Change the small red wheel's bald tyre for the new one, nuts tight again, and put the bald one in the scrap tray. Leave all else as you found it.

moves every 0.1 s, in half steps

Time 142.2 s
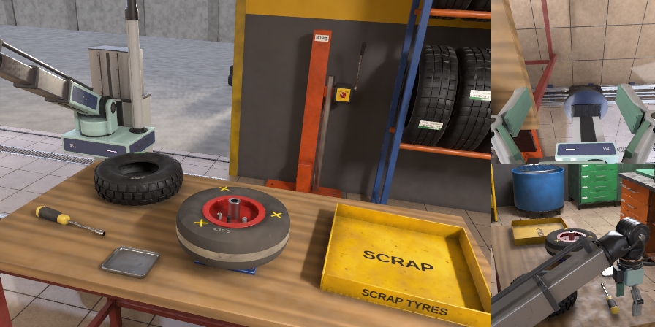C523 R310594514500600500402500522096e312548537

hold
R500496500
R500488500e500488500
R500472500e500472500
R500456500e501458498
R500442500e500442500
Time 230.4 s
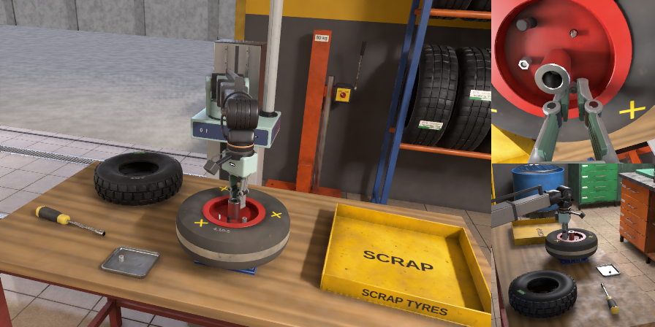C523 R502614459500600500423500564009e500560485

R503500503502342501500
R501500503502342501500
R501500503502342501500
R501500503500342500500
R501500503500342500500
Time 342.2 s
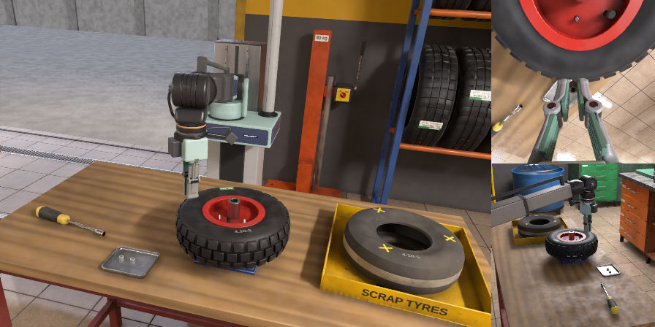C523 R478599443499600500550500413009e477547467

R597506537501438498500
R578520530500440500500
R558536522500444500500
R535554514500454500500
R519558507501468498500
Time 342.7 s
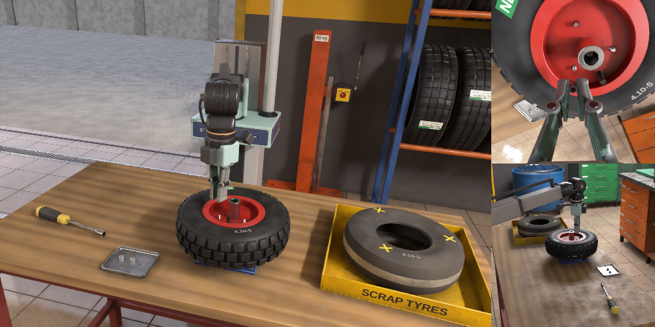C523 R491605448500600500579500439009e490551473

R508554501500482500500
R502540501
R500524500500498500500
hold
hold
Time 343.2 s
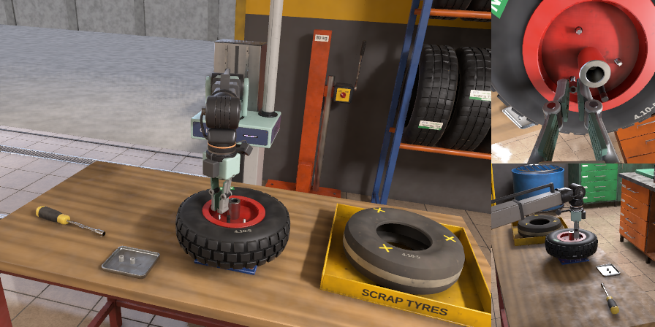C523 R492611448500600500582500443009e491557473

hold
R500504500
R500510500
R500514500
R500516500
R500514500
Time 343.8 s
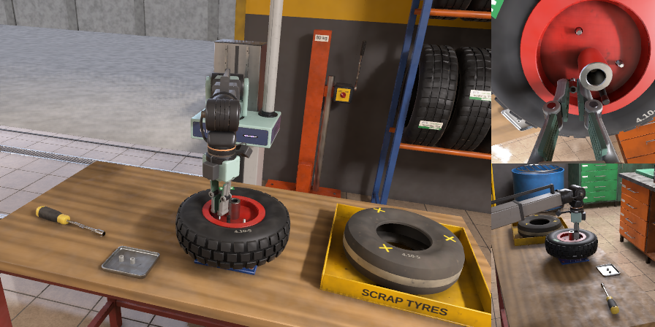C523 R492613448500600500582500443009e491559473

R500512500
hold
hold
R500504500500546500500
R500504500500592500500
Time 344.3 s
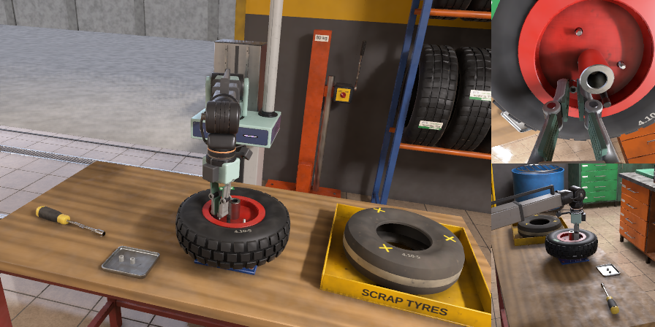C523 R492614448500600500580500439009e491560473

R500504500500632500500
R500504500500646500500
R500504500500650500500
R500504500500652500500
R500504500500652500500
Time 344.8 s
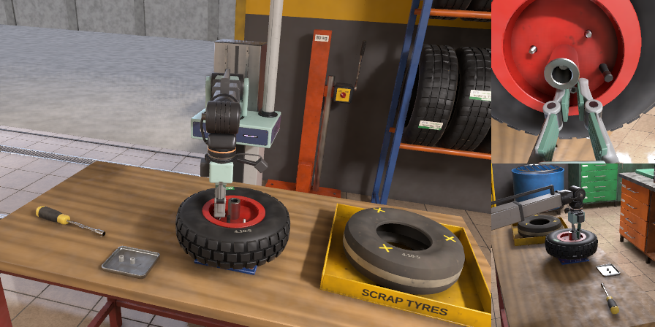C523 R492614448500600500507500400009e491560473

R500504500500652500500
R500504500501652498500
R500504500501652498500
R500504500500652500500
R500504500500652500500
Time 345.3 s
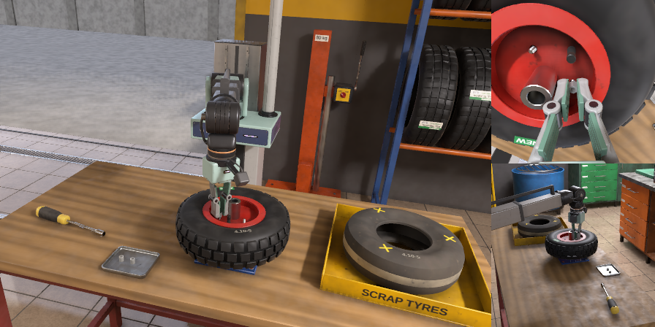C523 R492614448500600500412500453009e491560473

R500504500500652500500
R500504500502654501500
R500504500502654501500
R500504500500652500500
R500504500500652500500
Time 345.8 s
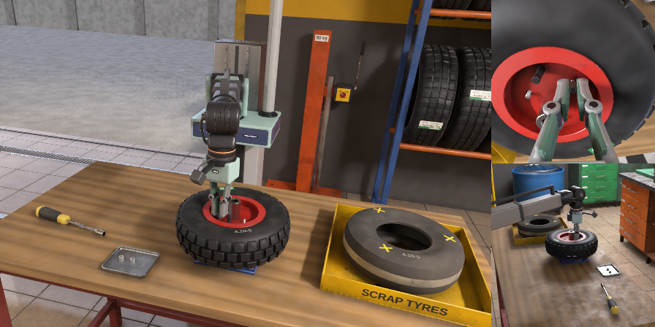C523 R492614448500600500415500553009e491560473

R500504500500652500500
R500504500501652498500
R500504500501646498510
R500504500500606500505
R500504500500562500500
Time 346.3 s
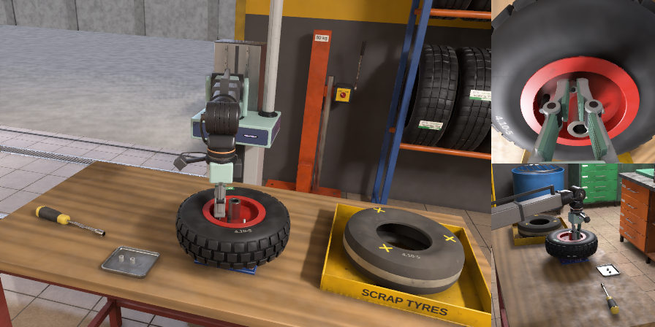C523 R492614448500600500498500600009e491560473

hold
R500498500500504500500
R500490500500474500500
R498482499500444500500
R498482499500406500500
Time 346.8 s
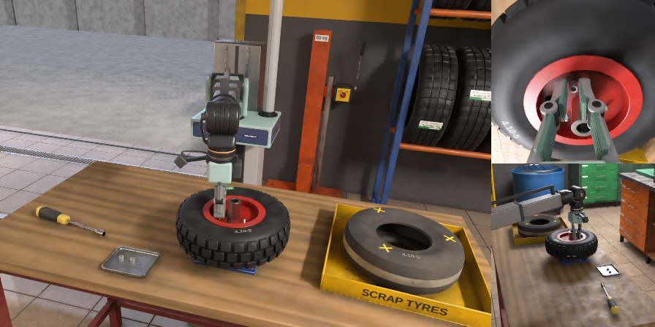C523 R492613448500600500497500600014e491560473

R496488499500378500500
R498496499500360500500
R498500499500352500500
R500500500500350500500
R500500500500350500500
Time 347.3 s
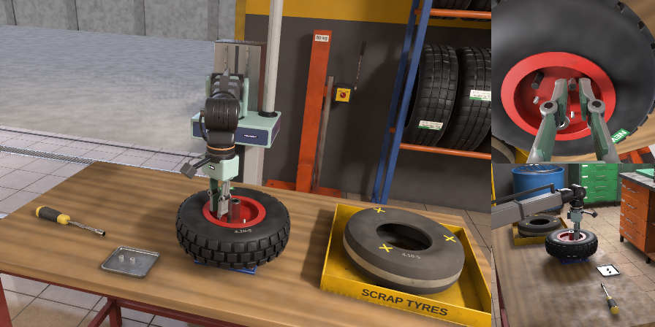C523 R491612448500600500425500566014e491558473

R500500500500350500500
R500500500500348500500
R500500500500348500500
R500500500500348500500
R500500500500350500500
